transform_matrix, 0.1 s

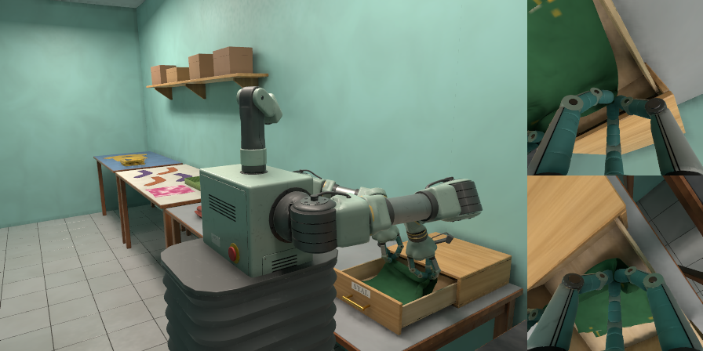R 617 -86 110, 34 -4 -94, -87 -40 -30, 0, tips 0 -9 143, 8 2 142, -6 2 142. L 637 77 110, 34 -5 -94, 12 99 0, 2, tips 0 7 143, 14 -3 143, -1 -4 141. Base. Camera -440 -819 691, 51 84 -20, 85 -52 -3
right matrix: 0.361 -0.867 0.344 0.617 -0.916 -0.399 -0.044 -0.086 0.175 -0.300 -0.938 0.110; gripper: 0.000; thumb: 0.000 -0.009 0.143; index: 0.008 0.002 0.142; middle: -0.006 0.002 0.142
left matrix: -0.932 0.121 0.341 0.637 0.112 0.993 -0.046 0.077 -0.344 -0.005 -0.939 0.110; gripper: 0.002; thumb: 0.000 0.007 0.143; index: 0.014 -0.003 0.143; middle: -0.001 -0.004 0.141
base: 0.000 0.000 0.000

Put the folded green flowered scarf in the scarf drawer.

right matrix: 0.369 -0.864 0.344 0.619 -0.913 -0.406 -0.041 -0.086 0.175 -0.299 -0.938 0.109; gripper: 0.028; thumb: 0.000 0.014 0.127; index: -0.022 -0.013 0.116; middle: 0.022 -0.012 0.116
left matrix: -0.932 0.112 0.345 0.637 0.106 0.994 -0.037 0.078 -0.347 0.002 -0.938 0.108; gripper: 0.027; thumb: 0.000 -0.015 0.126; index: -0.019 0.011 0.118; middle: 0.024 0.013 0.114
